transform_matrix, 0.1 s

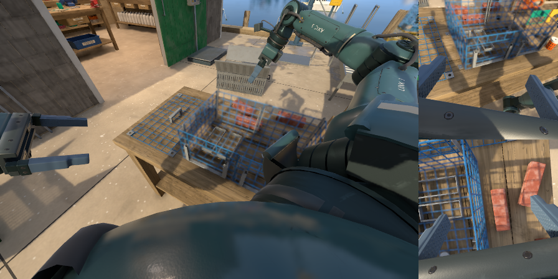R 462 -583 300, 34 17 -93, 47 -88 1, 110. L 424 40 340, -11 -89 -44, -99 13 -2, 110. Base. Head -38 48. Camera 91 -49 568, 53 -41 -74, -62 -79 0
right matrix: 0.815 0.472 0.336 0.462 0.441 -0.882 0.167 -0.583 0.375 0.012 -0.927 0.300; gripper: 0.110
left matrix: -0.075 -0.991 -0.111 0.424 -0.432 0.132 -0.892 0.040 0.899 -0.019 -0.438 0.340; gripper: 0.110
base: 0.000 0.000 0.000
head: -0.663 0.837

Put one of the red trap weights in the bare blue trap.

right matrix: 0.831 0.449 0.329 0.454 0.420 -0.894 0.157 -0.599 0.365 0.008 -0.931 0.293
